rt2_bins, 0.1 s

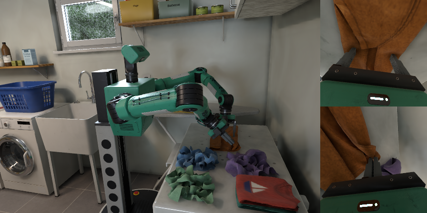R 615 -86 42, 70 -10 -70, 69 -12 71, 2. L 587 74 18, -3 -25 -97, 99 -12 0, 95. Base. Camera 531 -1210 551, -24 93 -26, 97 24 -6

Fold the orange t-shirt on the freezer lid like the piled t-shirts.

0 126 126 129 128 128 128 249 128 128 128 128 128 128 36 128 128 128
